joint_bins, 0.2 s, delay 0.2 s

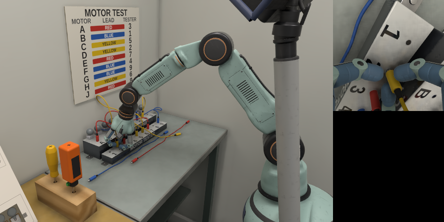R joints -15 23 94 -11 35 21, 559 134 42, 29 2 -96, 96 1 29, 15, tips 0 -15 133, 14 8 133, -13 8 133. Torso joints 136. Base. Camera -106 853 587, 48 -79 -37, -85 -53 3

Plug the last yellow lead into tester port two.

129 134 113 132 149 124 38 128 129 128 128 127 128 128 128 128 128 128 128 128
